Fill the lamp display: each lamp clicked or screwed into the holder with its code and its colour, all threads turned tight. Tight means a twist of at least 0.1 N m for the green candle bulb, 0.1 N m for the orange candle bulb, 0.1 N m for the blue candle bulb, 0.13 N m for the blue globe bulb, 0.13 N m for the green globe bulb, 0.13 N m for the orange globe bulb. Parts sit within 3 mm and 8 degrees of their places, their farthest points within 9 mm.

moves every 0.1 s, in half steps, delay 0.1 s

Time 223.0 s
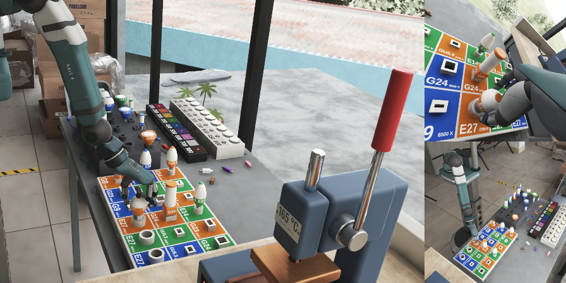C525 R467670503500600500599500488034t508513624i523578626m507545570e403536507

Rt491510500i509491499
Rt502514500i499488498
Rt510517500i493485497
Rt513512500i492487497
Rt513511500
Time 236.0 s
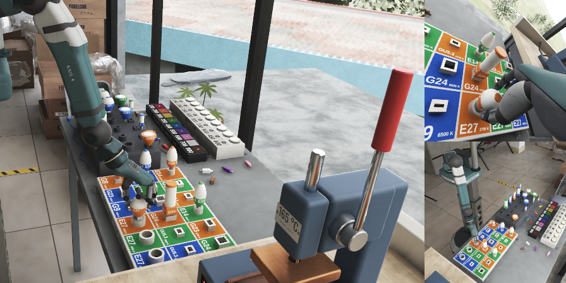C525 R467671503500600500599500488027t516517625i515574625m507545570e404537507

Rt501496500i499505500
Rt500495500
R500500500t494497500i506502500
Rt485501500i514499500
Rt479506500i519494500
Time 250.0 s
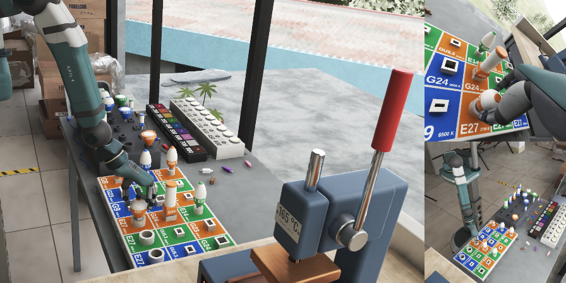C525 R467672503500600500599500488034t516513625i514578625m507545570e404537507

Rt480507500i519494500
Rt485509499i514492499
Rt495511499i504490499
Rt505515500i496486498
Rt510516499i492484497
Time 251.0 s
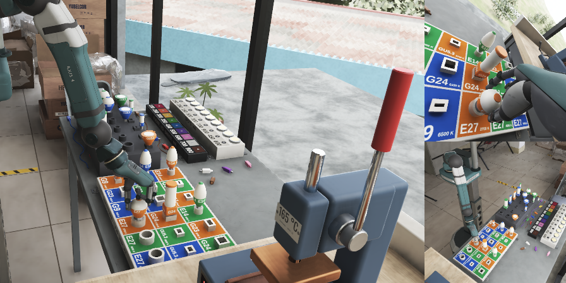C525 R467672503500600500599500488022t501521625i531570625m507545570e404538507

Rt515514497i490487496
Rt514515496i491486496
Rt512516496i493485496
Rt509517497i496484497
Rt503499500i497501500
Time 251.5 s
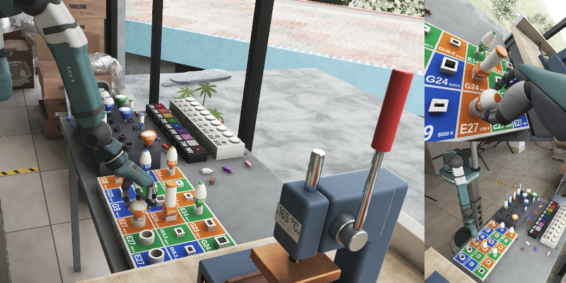C525 R467672503500600500599500488027t515517625i515574625m507545570e404538507

Rt501496500i499504501
Rt500495500i499504500
R500500500t495497500i504503500
Rt487500500i513500500
Rt480505500i519495500
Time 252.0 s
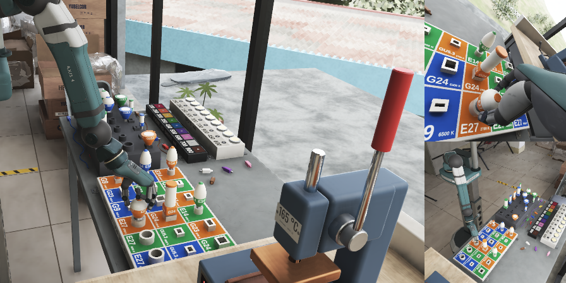C525 R467672503500600500599500488034t514513625i516578626m507545570e404538507

Rt481508500i518492500
Rt491510499i509491499
Rt503514500i499488499
Rt509517500i492485497
Rt513511500i492487497
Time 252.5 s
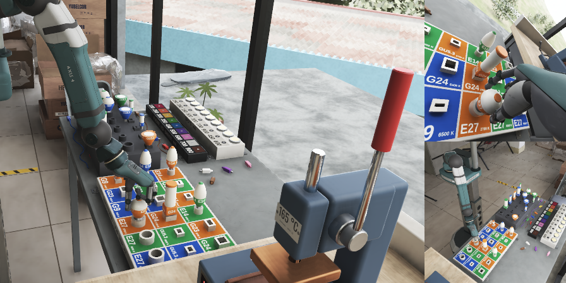C525 R467672503500600500599500488017t496524625i534567625m507545570e404538507

hold
Rt513510499i492488496
Rt513511499i491488496
Rt514512498i490489496
Rt515513497i490488496
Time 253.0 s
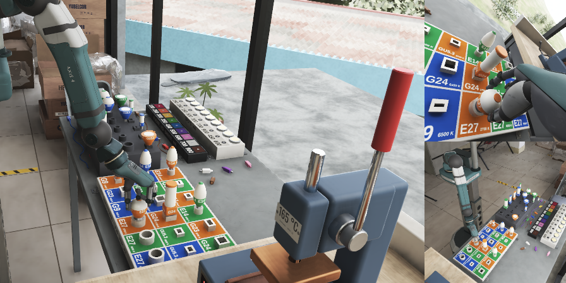C525 R467672503500600500599500488022t502521625i529570625m507545570e404538507

Rt515514497i491487496
Rt515515497i493486497
Rt514516497i495485497
Rt509500500i495501500
Rt507497500i496503500
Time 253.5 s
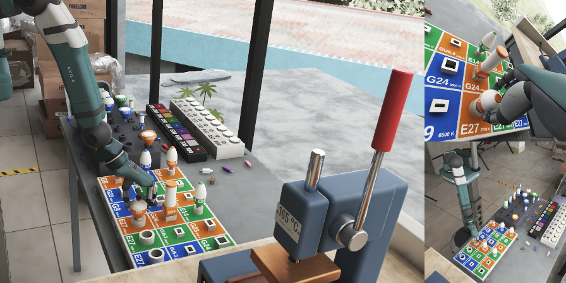C525 R467672503500600500599500488027t511517625i516573626m507545570e404538507

Rt505495500i497505500
Rt500496500i501504500
Rt491498500i509501500
R499500498t482503500i517497500
Rt480508500i519493500
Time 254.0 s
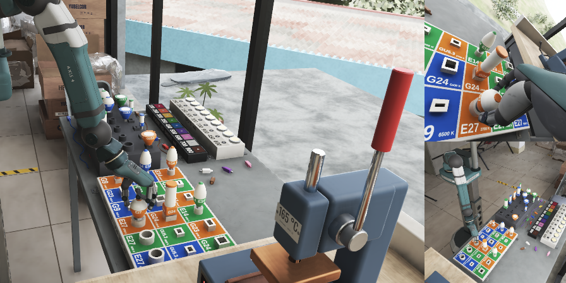C525 R467672503500600500599500488034t511512625i520578626m507545570e404538507

Rt487509499i513492499
Rt498512500i503489499
Rt507515500i494486498
Rt510517499i491484496
Rt512511500i492487497
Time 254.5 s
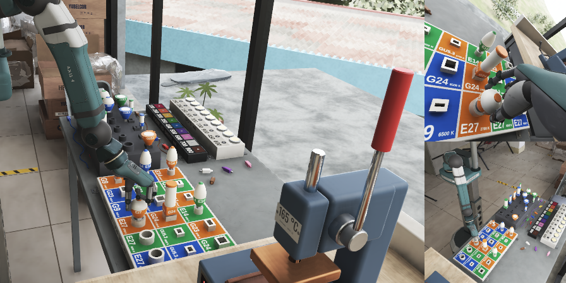C525 R467672503500600500599500488017t496524625i534568625m507545570e404538507

Rt513511500
Rt514510499i492488496
Rt515511499i490488496
Rt517511498i489489496
Rt518512498i489488496
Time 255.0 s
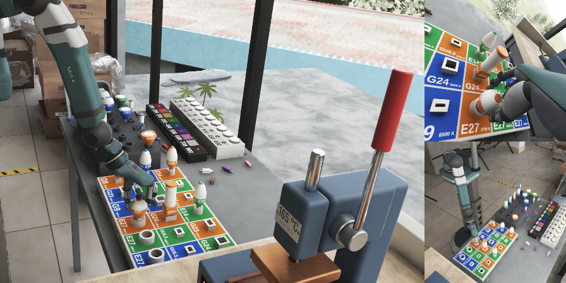C525 R467672504500600500599500488021t498522624i527570625m507545570e404538507

Rt520513498i490488497
Rt521513498i492487497
Rt522514498i494487497
Rt517511500i496490498
Rt518502501i496499499
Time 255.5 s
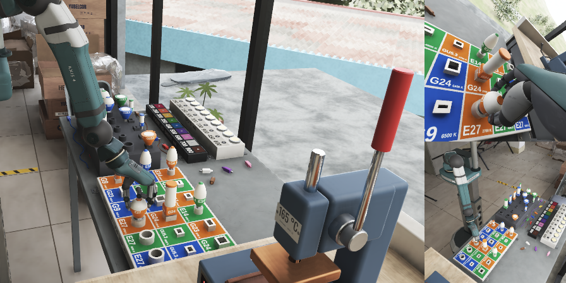C525 R467672505500600500599500490024t499519622i518571625m507545570e404538508

Rt518494502i495507500
Rt516494502i495507500
Ri498504500
Rt500498500i501502500
hold
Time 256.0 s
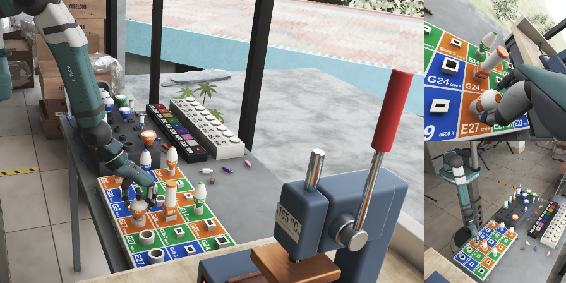C525 R467672503500600500599500488034t517513625i514578625m507545570e404538507

Rt501500500i499500500
Rt500501500i500501500m500500502
Rt499501500i501501500m500499504
Rm500499504
R500494500t499494500i501506500
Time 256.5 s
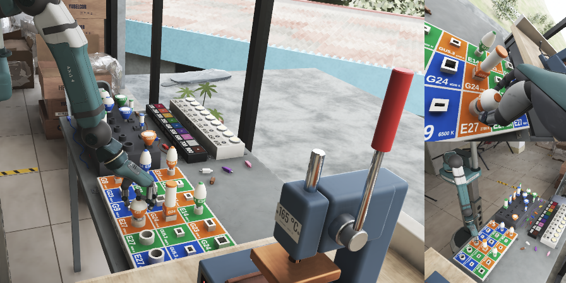C525 R466672503500600500599500488034t516513624i515580625m507544573e404538507

R500474500i500506500
R499450503
R499428507
R498420517500496500500
R496434539500492500500
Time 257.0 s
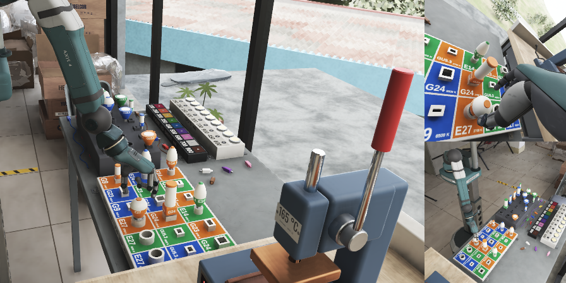C525 R466658505500600500599500489042t515508625i515585626m507544574e399526508

R496454562500488500500
R494476584501484502500
R493492598501480502500
R492500605500478500500
R493500607500478500500
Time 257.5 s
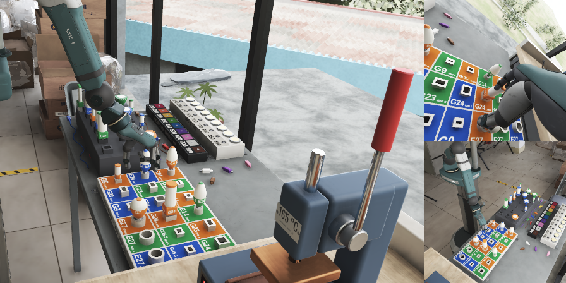C525 R465651527500600500600500505042t515507624i515585626m507544574e396520520

R491500608500478500500
R492500610500480500500
R492500610502480499500
R491500608502480499500
R491500608500480500500
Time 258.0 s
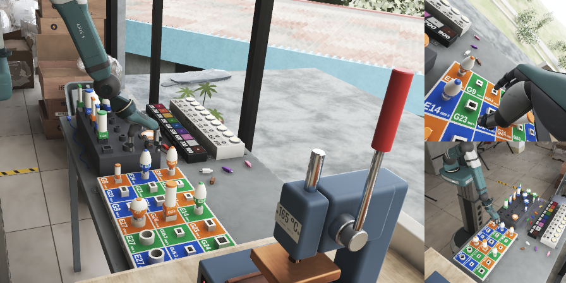C525 R463651555500600500597500524042t515507624i515585626m507544574e395521534

R490500609500480500500
R492498610500480500500
R491498608500480500500
R490500606500482500500
R490500606502482499500
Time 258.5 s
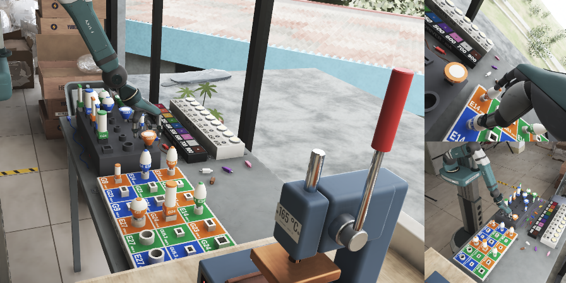C525 R461651583500600499591500542042t515507624i515585626m507544574e392525548

R491500603502484499500
R491506587500486500500
R493518557500492500500
R496524530502496499500
R498516513
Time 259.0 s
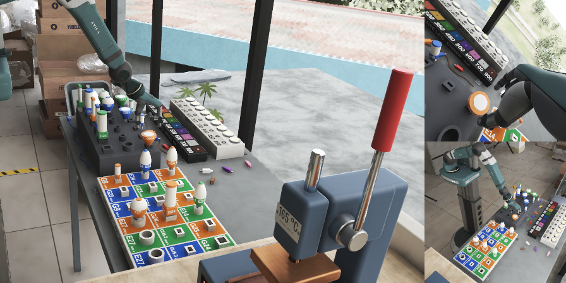C525 R460655602500600500586500551042t515507624i515585626m507544574e391531557

hold
R498498501500500500500
R499498498
hold
hold
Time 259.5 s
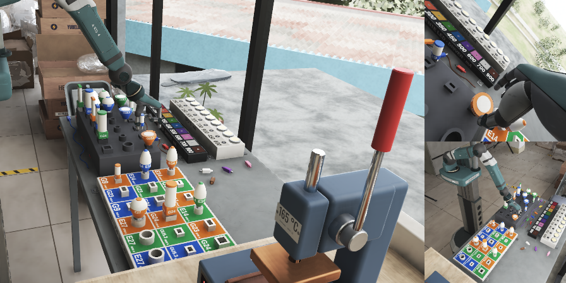C525 R459655602500600500586500551042t515507624i515585626m507544574e391532557

R500518500
R499534503
R499536503
R500526500
R499516498
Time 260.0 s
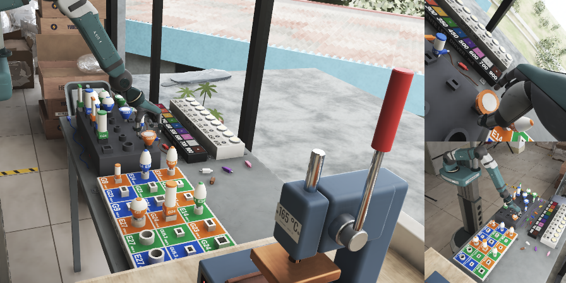C525 R459662603500600500586500551042t515507624i515585626m507544574e393537558

hold
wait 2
Rt500506500i500495500
hold
hold
Rt500504500i500495500
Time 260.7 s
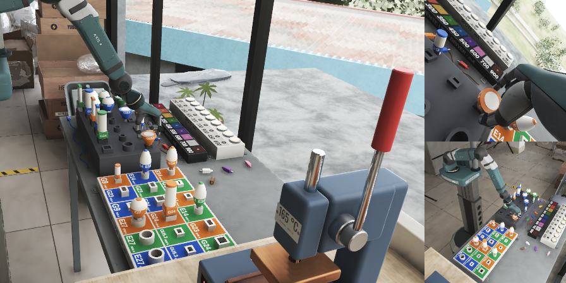C525 R459663602500600500586500551035t515512625i515581626m507544574e393538558

Ri500495500
Rt500503500i500495500
Ri500497500
Rt501508499i501492499m500500498
Rt501514498i502487498m500500497
Ri502486498m500500497
R500492500t500516498i501484498m500500497
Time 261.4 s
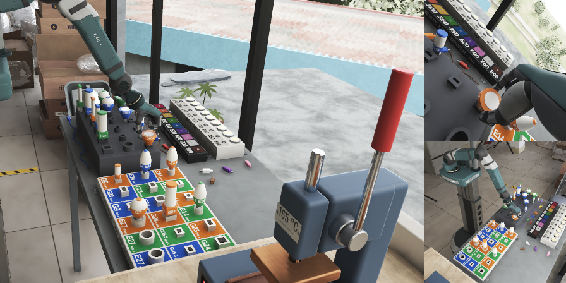C525 R459663602500600500586500551030t515515624i516577625m507544572e393538558

R500478500t501515498i501484497m500500497
R501458502m500500497
R503436505m500500497
R509430516500498500500
R520436532500496500500m500500497
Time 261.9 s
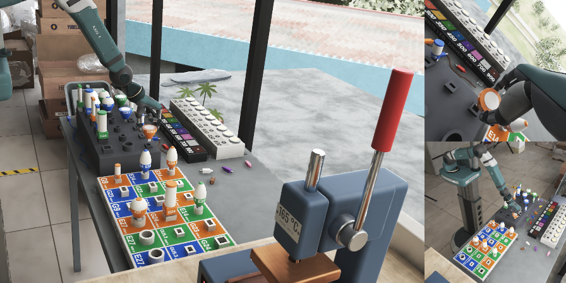C525 R460652603500600500586500551030t515515624i515576625m507544567e390530557

R526454543
R526476543500496500500m500500497
R518492529
R508498514
Rm500501499
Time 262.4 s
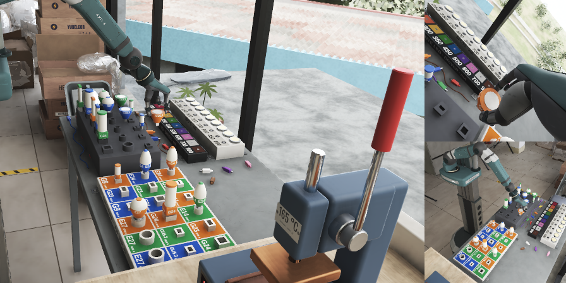C525 R466644613500600500584500554030t515515624i515576625m507544563e389531559

hold
hold
B503500500
B510500500
B522500499
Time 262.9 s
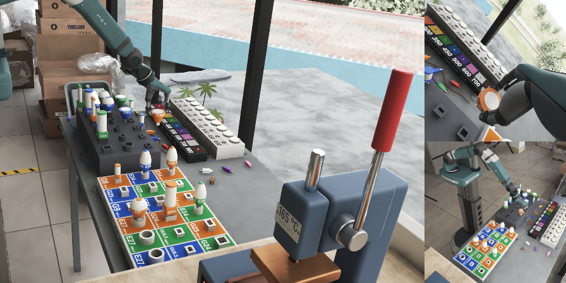C525 R466644612500600500584500554031t515515624i515576625m507545563e390531558

B534500499
B544500498
B551500498
B558500498
B563500498
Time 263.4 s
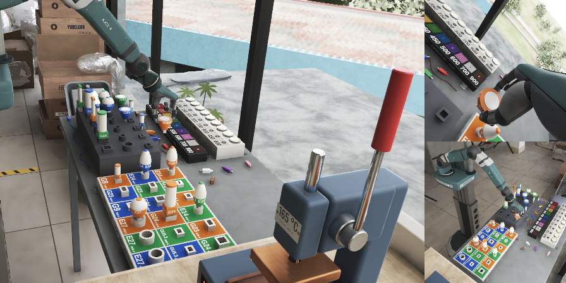C525 R476644592500600500584500554031t515515624i515576625m507545563e401531535

B566500498
B567500497
B565500497
B561500498
B554500498
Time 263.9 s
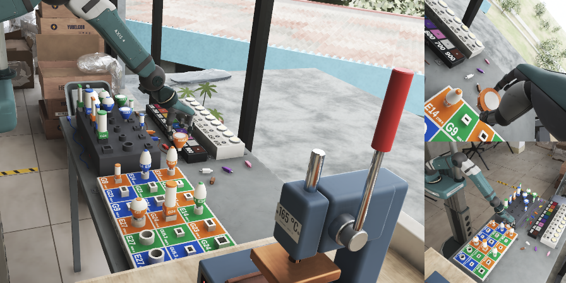C525 R492644559500600500585500553031t515515624i515576625m507545563e417531503

B547500498
B538500499
B527500499
B515500499
hold
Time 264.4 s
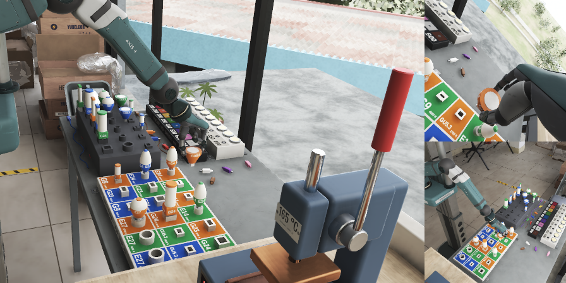C525 R502644539500600501585500552031t515515624i515576625m507545563e425531486

hold
hold
hold
hold
R497524504
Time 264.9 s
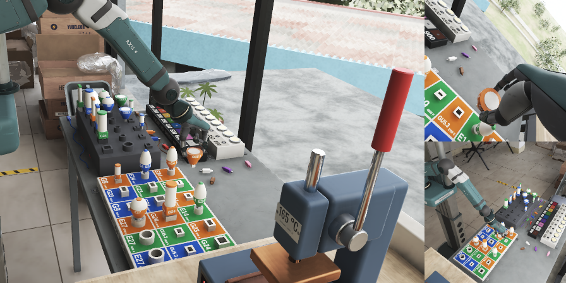C525 R502644539500600500585500552031t515515624i515576625m507545563e424531487

R495550512501498497500
R494576515
R493590513503498496500
R495586507
R497570504
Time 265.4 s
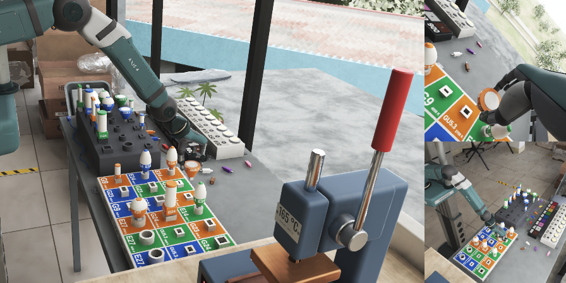C525 R501662541502600501584498554031t515515624i515576625m507545563e428546490

R500550500
R499532498
R499514498
hold
hold
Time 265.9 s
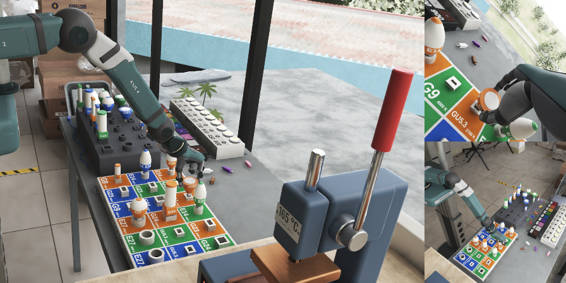C525 R501672542502600502584497554031t515515624i515576625m507545563e429553491

hold
hold
hold
R500498500
Rt500515498
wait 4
R498502501
R498506501
R500510500
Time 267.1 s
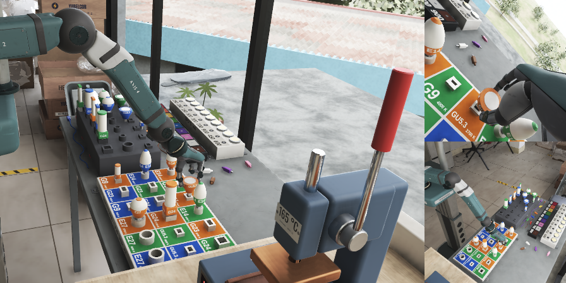C525 R500672542502600502584497554031t515515625i515576625m507545563e429553491

R500510500
R499512498
R499516498
R500500500
hold
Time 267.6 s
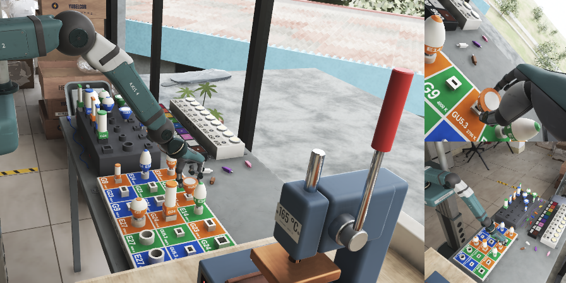C525 R501672542502600502584497554031t515514624i515575625m507545563e429554491

hold
hold
R499502498
hold
R499500498
R499496498
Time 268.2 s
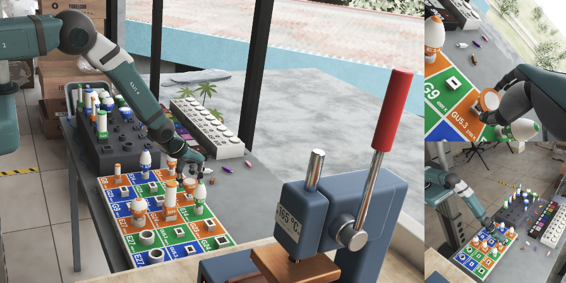C525 R501672542502600502584497554031t515514624i515576625m507545563e429554491

R499494498
hold
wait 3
R498498501
hold
R498504501
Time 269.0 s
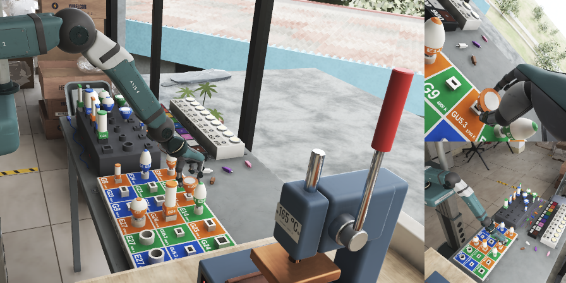C525 R500672542502600502584497554031t515514624i515576625m507545563e429553491

R498508501
R500510500
R500510500
R499510498
R500510500
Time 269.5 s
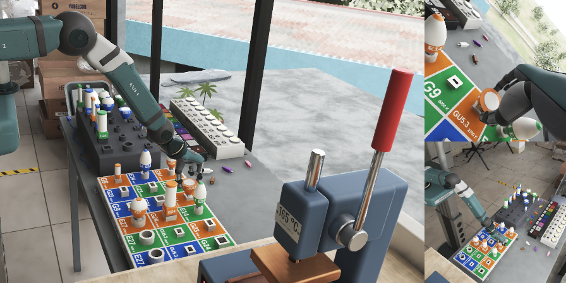C525 R500674542502600502584497554031t515514624i515576625m507545563e429555491

R500510500
R500508500
Ri501487498
R500500500
hold
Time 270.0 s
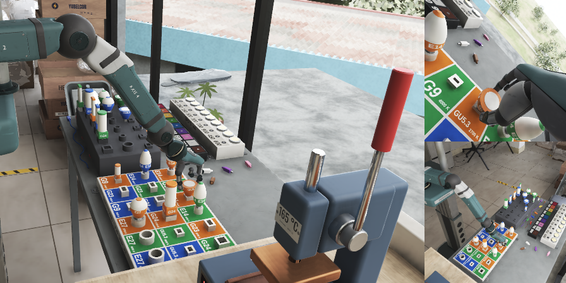C525 R500675542502600502584497554031t515514624i515576625m507545563e429556491

Rt501517498
hold
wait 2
R500506500t502519497i502483497
R500510500t502526495i503477495
R500512500t502527494i503476494
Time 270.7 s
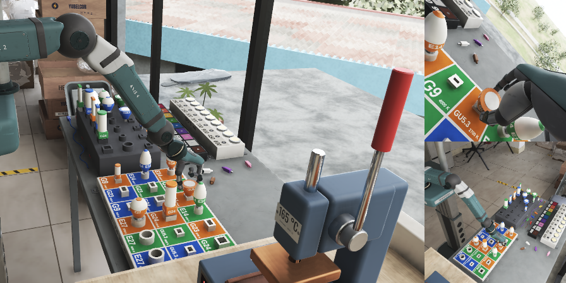C525 R500675542502600502584497554031t515515624i515576625m507545563e429556491

R500514500
R500514500
hold
hold
R500518500t504537489i504466489
R500520500t505541487i505463487
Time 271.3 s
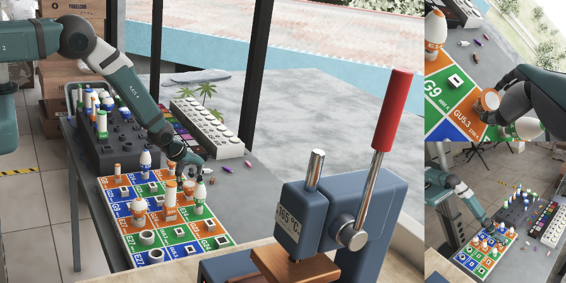C525 R500675542502600502584497554030t515515624i515575625m507545563e429557491

R500522500i505463487
R499526498t505541487i507462486
R499526498500500500500
hold
hold
R501510497
